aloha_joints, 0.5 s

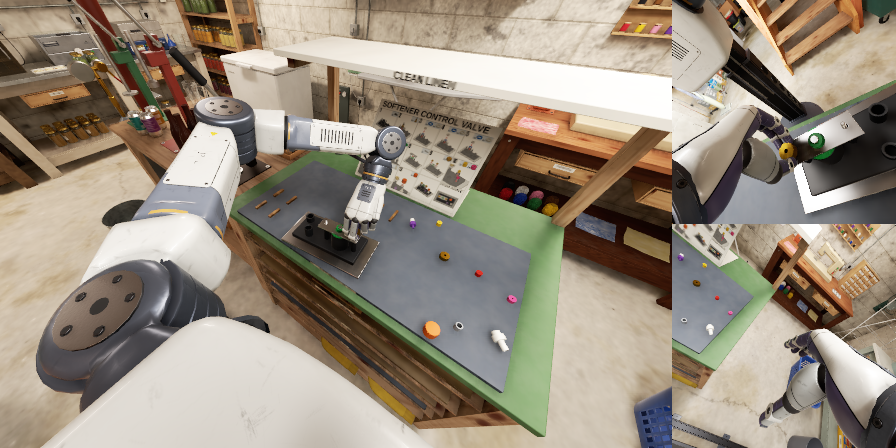R joints 72 111 -23 139 -68 86 -141, 290 -346 1195, 0 0 -100, 100 0 0, 96, tips 15 -12 123, 21 106 124, 4 106 125, -13 107 122, -28 104 102. L joints 96 46 -105 92 125 -101 -124, 451 240 964, 0 0 -100, 98 18 0, 17, tips 15 -29 124, 23 -62 125, 5 -61 124, -10 -43 56, -22 -42 51. Torso joints 691. Base. Head 37 47. Camera 114 48 1403, 54 41 -73, 60 -80 0
[1.682, 0.795, -1.828, 1.602, 2.180, -1.762, -2.164, 0.18, 0.015, -0.029, 0.124, 0.023, -0.062, 0.125, 0.005, -0.061, 0.124, -0.010, -0.043, 0.056, -0.022, -0.042, 0.051, 1.258, 1.934, -0.397, 2.435, -1.194, 1.502, -2.469, 1.00, 0.015, -0.012, 0.123, 0.021, 0.106, 0.124, 0.004, 0.106, 0.125, -0.013, 0.107, 0.122, -0.028, 0.104, 0.102, 0.691, 0.000, 0.000, 0.000, 0.646, 0.820]

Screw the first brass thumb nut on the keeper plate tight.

[1.679, 0.917, -1.819, 1.650, 2.255, -1.557, -1.825, 0.22, 0.014, -0.026, 0.124, 0.023, -0.065, 0.125, 0.006, -0.065, 0.125, -0.010, -0.043, 0.055, -0.021, -0.042, 0.051, 1.260, 1.936, -0.398, 2.437, -1.193, 1.501, -2.469, 1.00, 0.015, -0.012, 0.123, 0.021, 0.106, 0.124, 0.004, 0.106, 0.125, -0.013, 0.107, 0.122, -0.028, 0.104, 0.102, 0.692, 0.000, 0.000, 0.000, 0.645, 0.820]
